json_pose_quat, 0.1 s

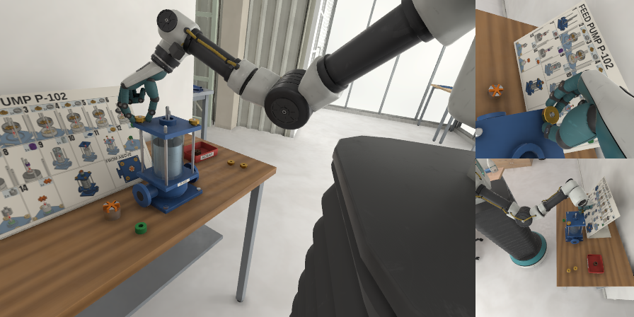R 576 -371 230, 0 1 -100, 88 47 0, 21, tips 15 28 124, 24 64 126, 6 64 125, -10 40 65, -21 39 58. Base. Camera 211 210 435, 16 -90 -42, -97 -22 10
{"arm": {"position": [0.576, -0.371, 0.230], "rotation": [0.002, -0.513, -0.858, -0.002], "gripper": 0.021, "thumb": [0.015, 0.028, 0.124], "index": [0.024, 0.064, 0.126], "middle": [0.006, 0.064, 0.125], "ring": [-0.010, 0.040, 0.065], "little": [-0.021, 0.039, 0.058]}, "base": [0.000, 0.000, 0.000]}

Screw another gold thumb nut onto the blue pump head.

{"arm": {"position": [0.576, -0.371, 0.229], "rotation": [0.003, -0.622, -0.783, 0.000], "gripper": 0.005, "thumb": [0.017, 0.048, 0.117], "index": [0.022, 0.052, 0.122], "middle": [0.006, 0.053, 0.121], "ring": [-0.010, 0.040, 0.062], "little": [-0.020, 0.039, 0.056]}}
